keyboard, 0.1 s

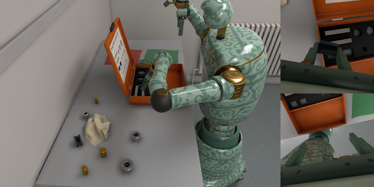R 211 495 1193, 0 100 0, 8 0 100, 110. L 10 729 982, -42 88 20, 43 0 90, 44. Base. Camera 861, -2 62 78, 100 2 0

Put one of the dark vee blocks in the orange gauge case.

L> d8 f2 w15 q3 x10
